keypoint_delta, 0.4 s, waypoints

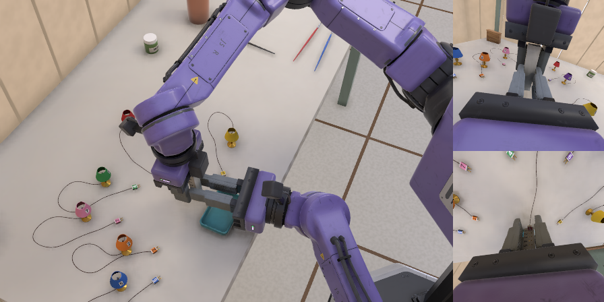R -76 723 481, 6 99 9, 33 -11 94, 26. L -51 703 468, -95 3 30, 29 -11 95, 19. Camera 774, -1 79 61, 100 1 0

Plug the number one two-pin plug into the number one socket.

R489486502494499496491501497 L500500500495502482506498518
